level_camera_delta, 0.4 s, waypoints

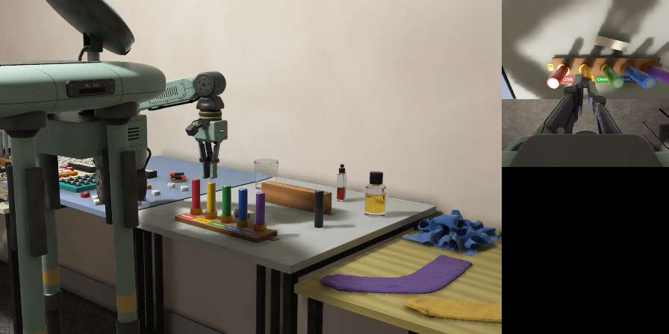R -110 363 1769, 0 100 0, 74 0 -67, 7. Base. Camera 512, 0 19 98, 100 0 0

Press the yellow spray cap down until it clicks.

R487447482500500500551 B500500500
